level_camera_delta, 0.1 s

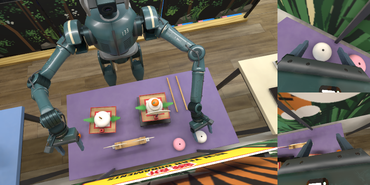R -332 739 -9, 12 82 -55, -97 -1 -22, 80. L 376 961 73, 36 61 -70, -89 -1 -46, 98. Base. Camera 1020, -2 94 35, 100 3 0

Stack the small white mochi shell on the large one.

R500500500500500500497 L500500500 B500500500
